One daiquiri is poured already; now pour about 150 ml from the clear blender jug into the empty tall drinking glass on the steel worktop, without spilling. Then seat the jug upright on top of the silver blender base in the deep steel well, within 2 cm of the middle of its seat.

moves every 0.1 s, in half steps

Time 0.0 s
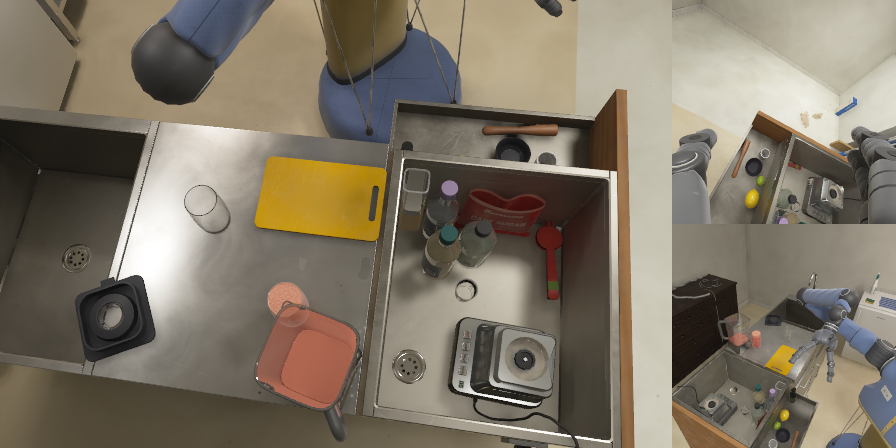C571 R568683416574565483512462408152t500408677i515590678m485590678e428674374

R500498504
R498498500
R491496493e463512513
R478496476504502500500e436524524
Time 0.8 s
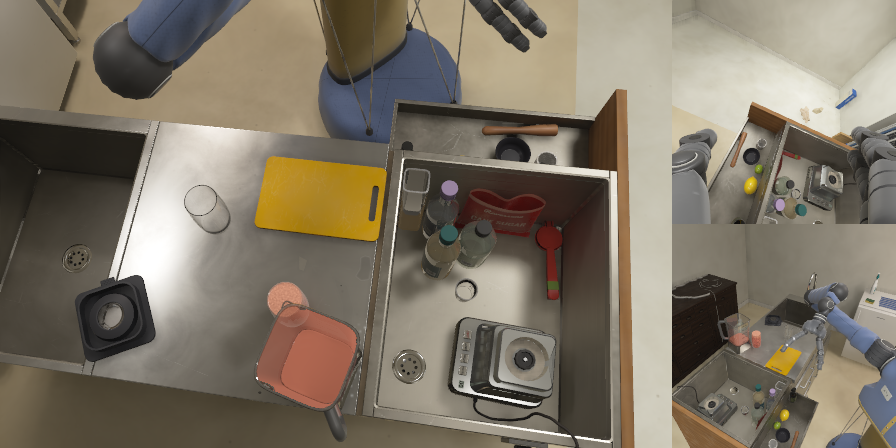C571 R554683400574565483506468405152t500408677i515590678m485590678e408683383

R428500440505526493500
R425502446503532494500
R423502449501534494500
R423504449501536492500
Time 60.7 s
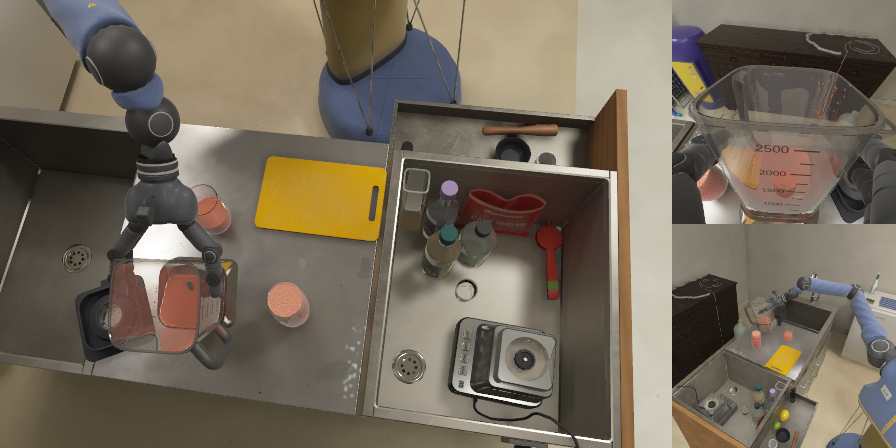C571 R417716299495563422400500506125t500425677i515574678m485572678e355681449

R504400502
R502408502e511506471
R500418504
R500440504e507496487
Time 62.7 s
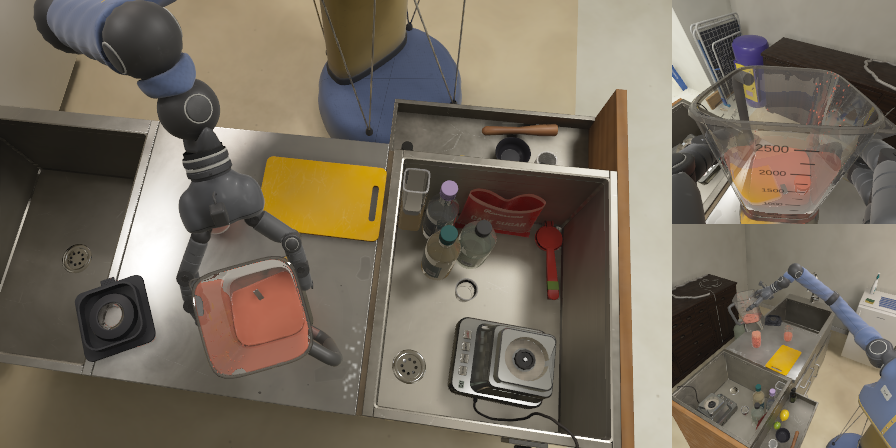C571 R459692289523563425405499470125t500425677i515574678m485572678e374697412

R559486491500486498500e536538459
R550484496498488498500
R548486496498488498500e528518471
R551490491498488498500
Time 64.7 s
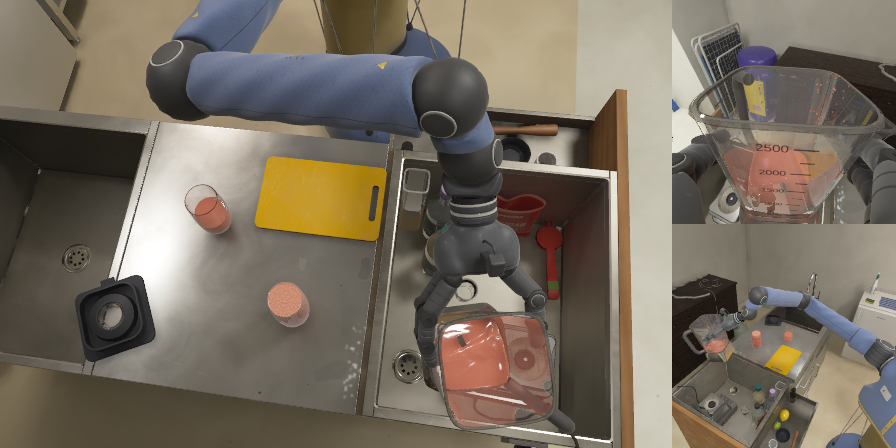C571 R539699273508559419401499490125t500425677i515574678m485572678e434677371

R596508491496524498500e621410485
R598506491494524499500e630412492
R594508492496522498500e632424498
R590512492496520498500e633434504
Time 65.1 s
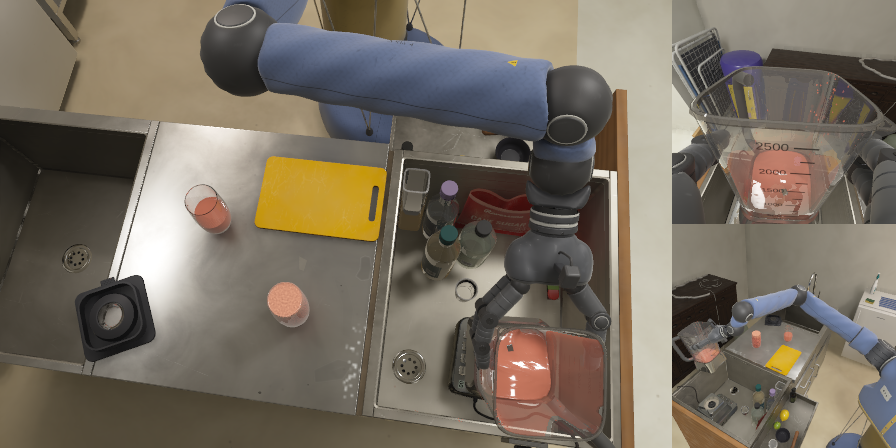C571 R558702269493557418400499508125t500425677i515574678m485572678e462657369

R584524493496518498500e634438512
R574538495496514498500e620452515
R554554497498508498500e587488504
R538564499e555522491
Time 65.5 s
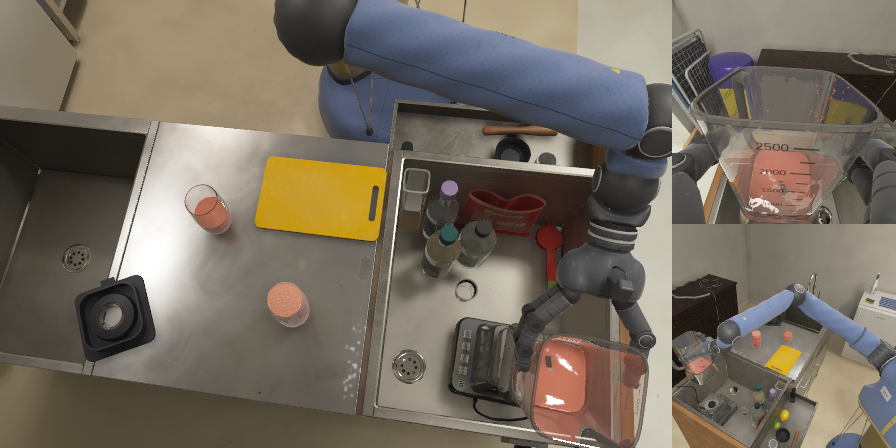C571 R572711266483555418402500520125t500425677i515574678m485572678e486647372

R526566500500500498500e535538485
R520552502e525534486
R514530505e515524491
R511508507
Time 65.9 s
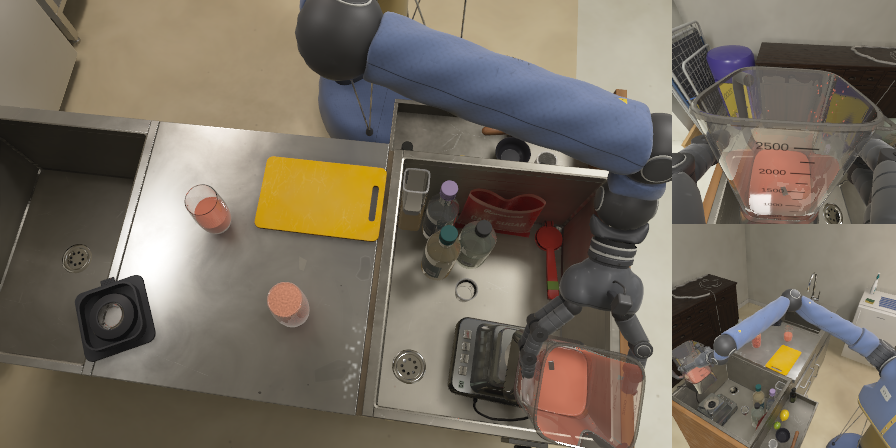C571 R577723265483555418402500520125t500425677i515574678m485572678e491652370

R505498508
hold
R501494506
hold
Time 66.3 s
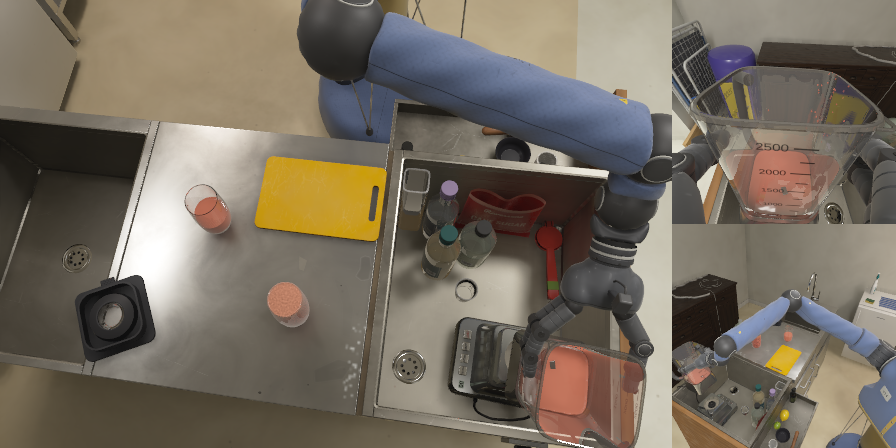C571 R577724265484555418402500520125t500425677i515574678m485572678e492652370

R503496506
R501502506
R501516510496500500500
R503536516
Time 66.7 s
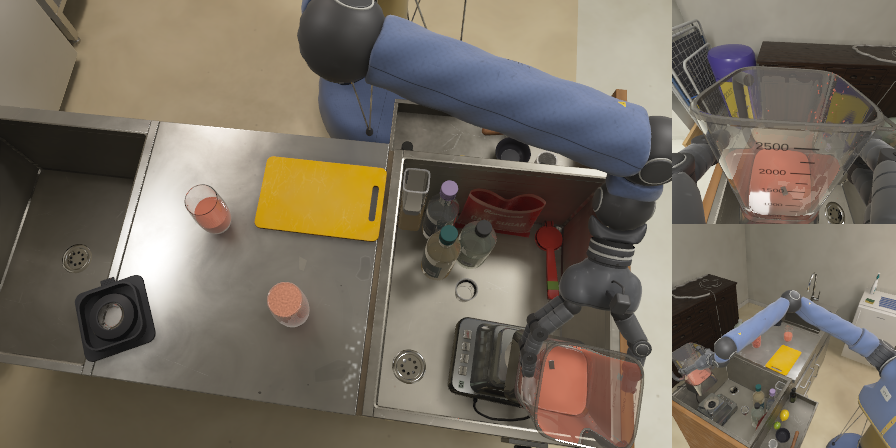C571 R577727266484555418402500520125t500425677i515574678m485572678e492653369

R506554518
R506568520498502500500
R504574522
R504574524496500502500e525540488
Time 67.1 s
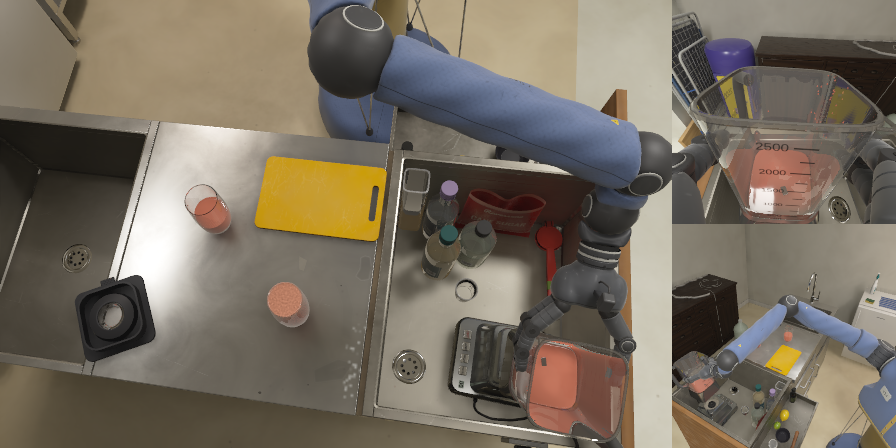C571 R579742269483554418402500521125t500425677i515574678m485572678e495660367

R504570522e525538490
R506560520496502500500e525536492
R501550516
R501536514
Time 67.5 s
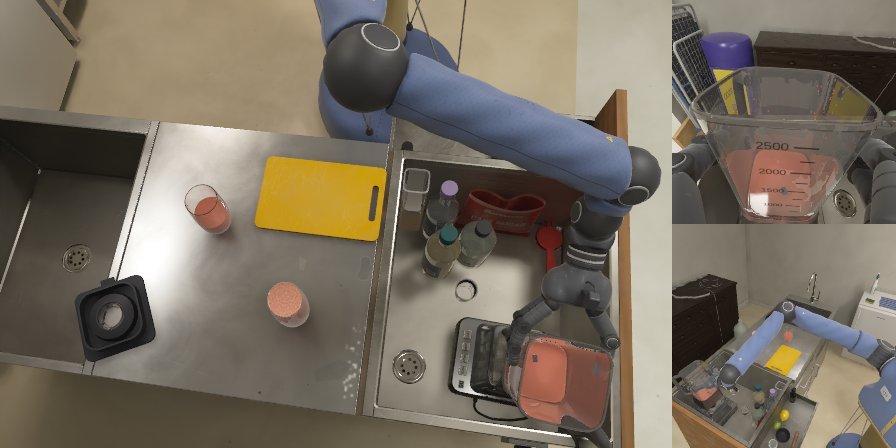C571 R579757272481553417402499522125t500425677i515574678m485572678e499667365

R501526512496500500500
R503518512
R503514516496500500500
R504508518496500500500
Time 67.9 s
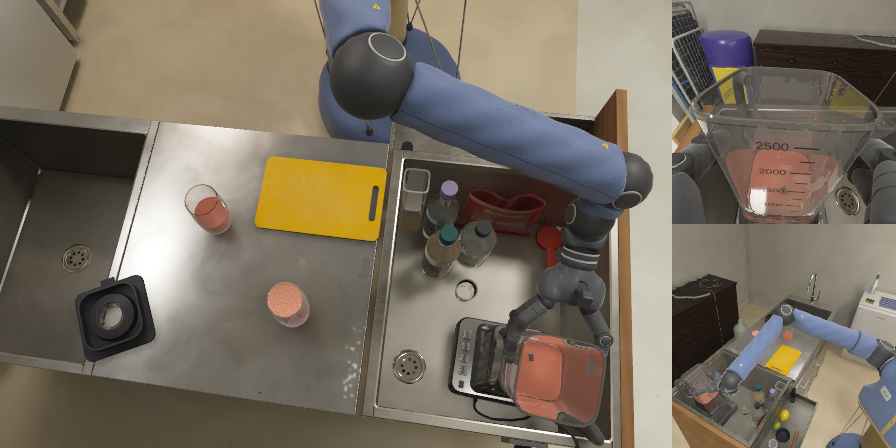C571 R580764274481551416402499522125t500425677i515574678m485572678e501670364

R504502522494500501500
R504498522492500501500
R504498522492500501500
R502500520492500501500
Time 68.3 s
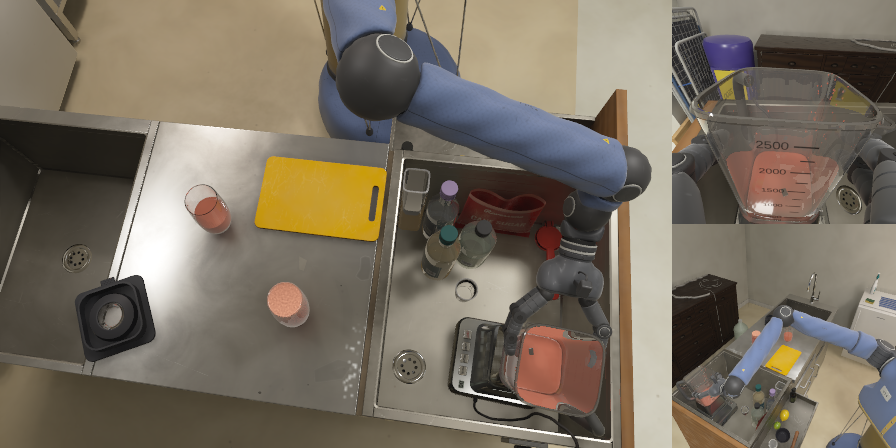C571 R581765278481548414402500521125t500425677i515574678m485572678e503671365

R502502518490500503500
R503502516490500503500
R506502518490500501500
R502502518490500501500
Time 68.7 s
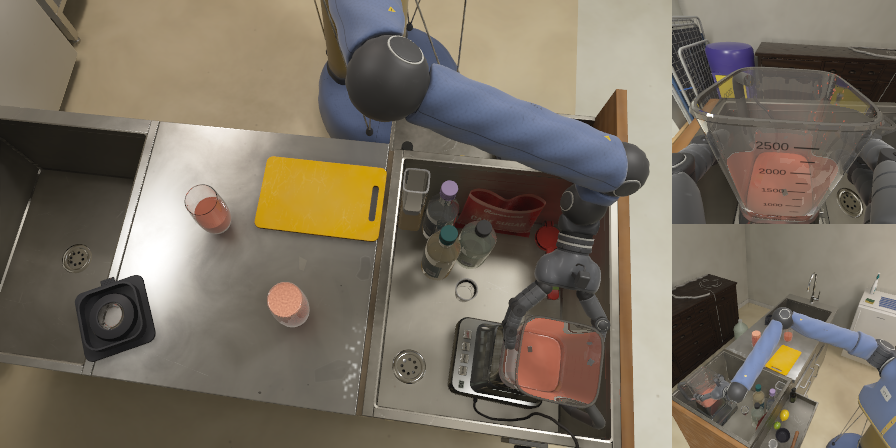C571 R581767280481543412402499521125t500425677i515574678m485572678e507672365

R501504516490500501500e524510502
R501506514490502503500e533506505
R503508514490502503500e537506507
R503512514492500501500e535506507
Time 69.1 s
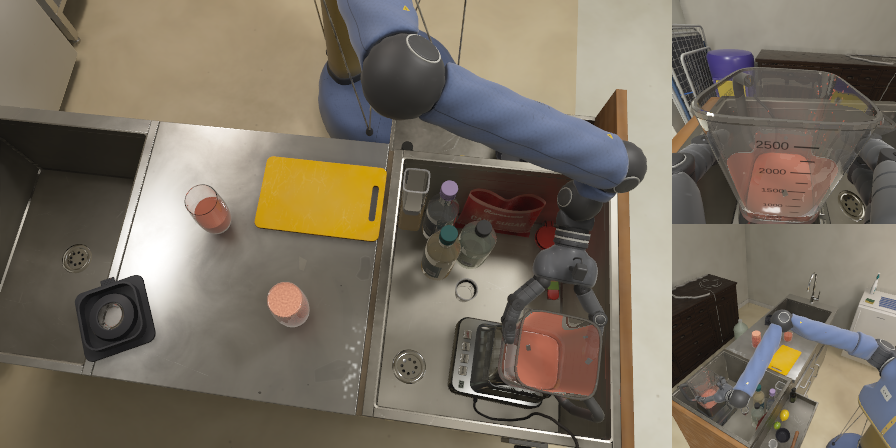C571 R582770283480537409402499521125t500425677i515574678m485572678e513673366

R501512514492500501500e537504509
R501510512492500503500e537504509
R501508510494500503500e529508505
R501508506496502500500e518512502
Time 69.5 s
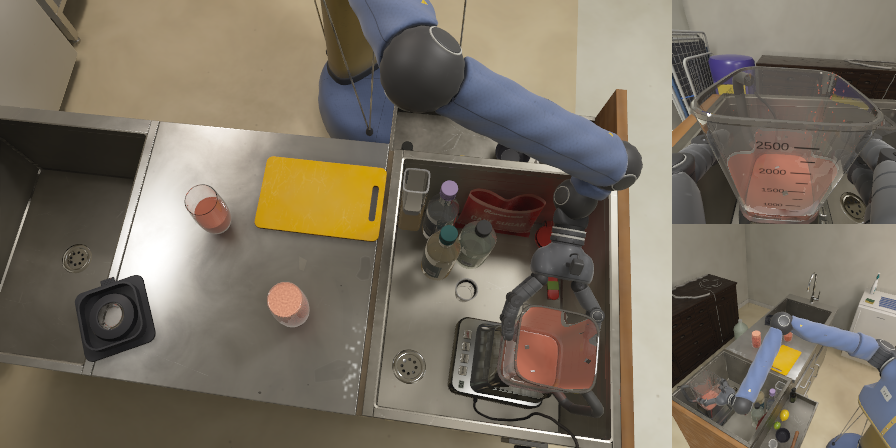C571 R582772284480533408402499521125t500425677i515574678m485572678e519672367

Re514514501
R503506506498500502500
hold
hold
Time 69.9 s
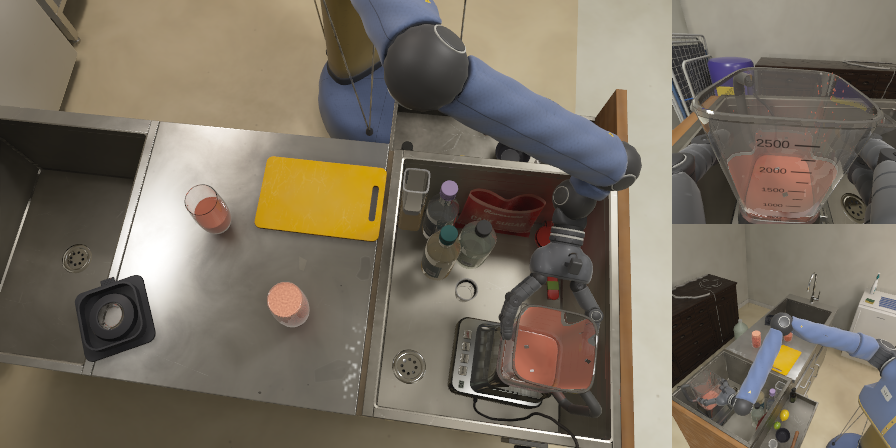C571 R582773284479532408402500522125t500426677i515574678m485573678e520672368

R502508504502500502500t500519502i500484502m500484502
Rt500502500i500498500m500498500
Rt500498500i500501500m500501500
Rt500497500i500502500m500502500
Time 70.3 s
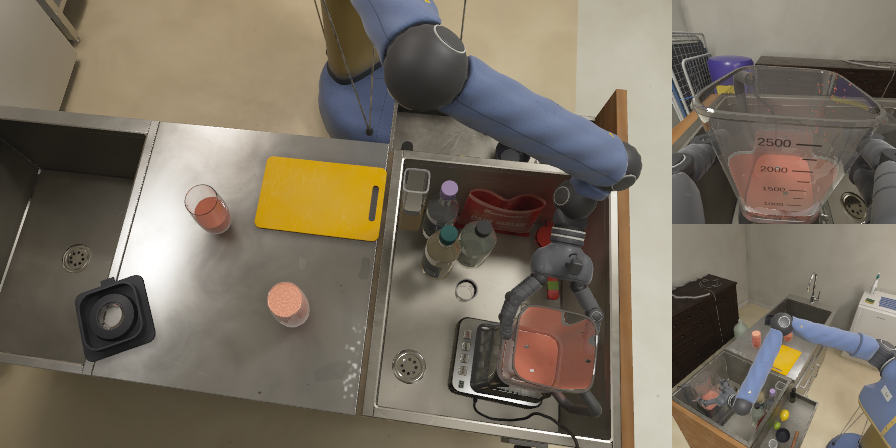C571 R582774284479533408402500522129t500425677i515577678m485575677e521673368

Rt500496501i500502501m500503501
Rt500493500i500506501m500507501
Rt500491499i500510500m500510500
R498496504t500493499i500507500m500507500
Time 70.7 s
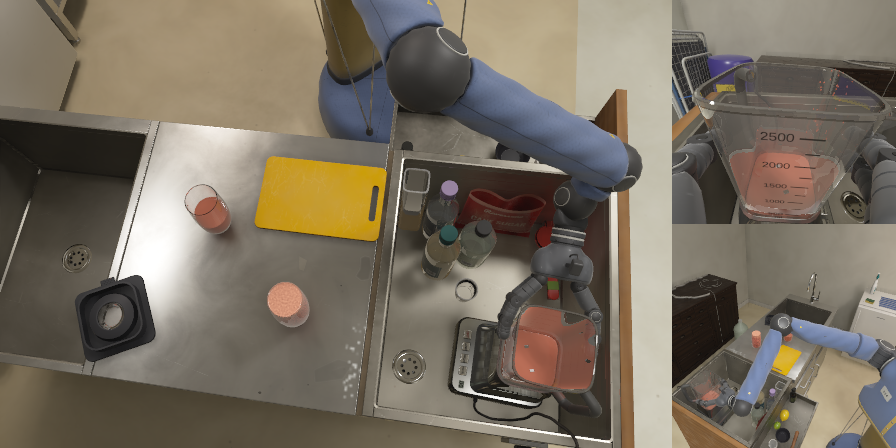C571 R582774285479533408402499522144t500417677i515584678m485583678e521673368

Ri500501500
Ri500498500
hold
hold
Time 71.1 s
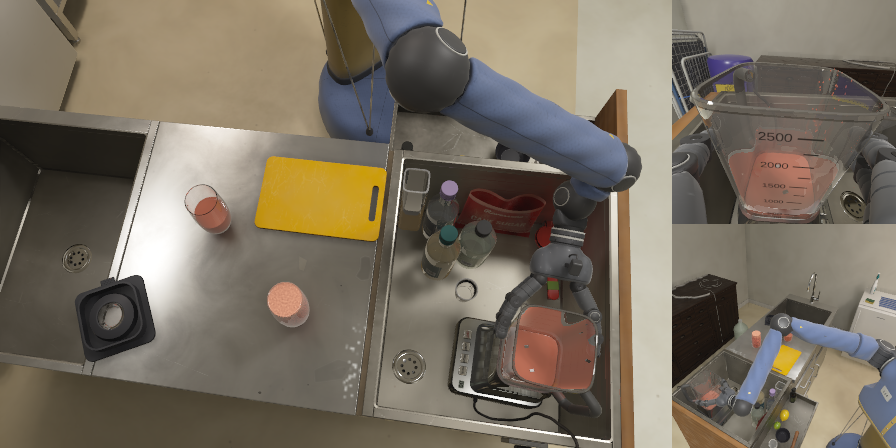C571 R582774285479533408402499522150t500413677i515585678m485586678e521673368

R500494504t500495500i500505500m500504500
R501492506e506494503
R503484512e511484507
R504474520e517472513
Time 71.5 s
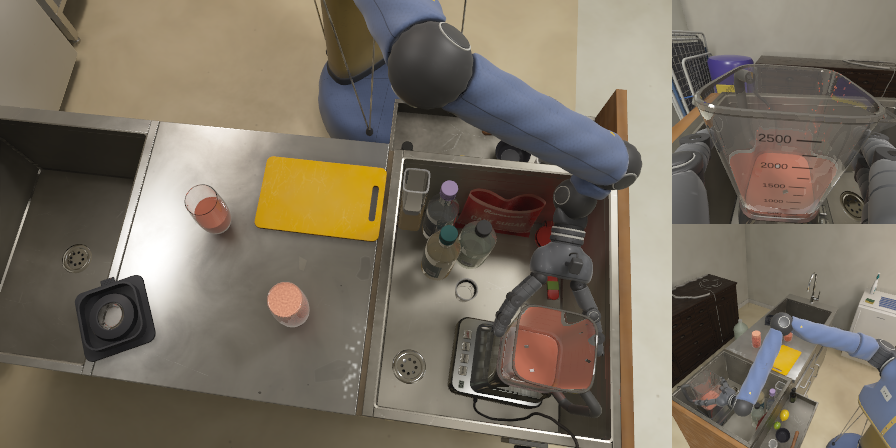C571 R582773285479533408402499522152t500408676i515591678m485590678e522670369

R504462526e520460518
R504448526e518448522
R504438526e512442525
R504426522e506438526
